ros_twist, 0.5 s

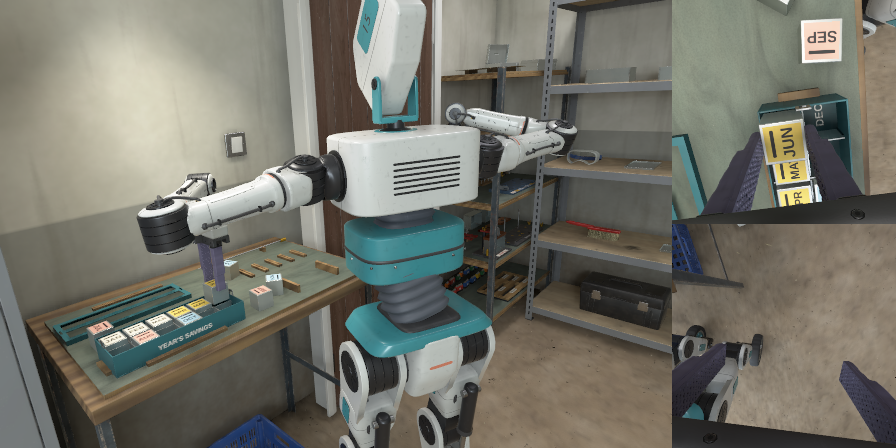R 288 -330 219, 0 0 -100, 0 -100 0, 128. L 242 448 102, 0 0 -100, -92 -40 0, 46. Base. Camera -864 523 566, 89 -34 -29, -37 -93 -6

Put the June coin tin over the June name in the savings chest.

right_twist: {linear: {x: 0.000, y: 0.000, z: 0.000}, angular: {x: 0.00, y: 0.00, z: 0.00}}
right_gripper: {position: 0.128}
left_twist: {linear: {x: -0.002, y: 0.001, z: -0.046}, angular: {x: 0.00, y: 0.00, z: 0.00}}
left_gripper: {position: 0.037}
cmd_vel: {linear: {x: 0.000, y: 0.000}, angular: {z: 0.000}}
